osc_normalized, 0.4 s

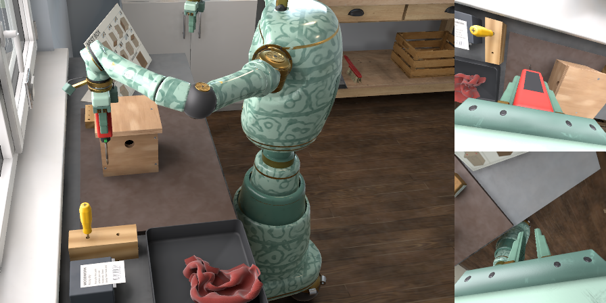R 420 -342 285, 1 1 -100, 0 -100 -1, 20. L 495 467 330, 0 -1 -100, 37 -93 1, 42. Base. Camera -20 1696 1215, 10 -80 -59, -98 -17 6

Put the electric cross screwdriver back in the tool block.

[0.000, 0.000, 0.000, 0.000, 0.000, 0.000, 0.63, -0.267, 0.584, -0.227, 0.006, -0.003, 0.034, 0.97, 0.000, 0.000, 0.000]
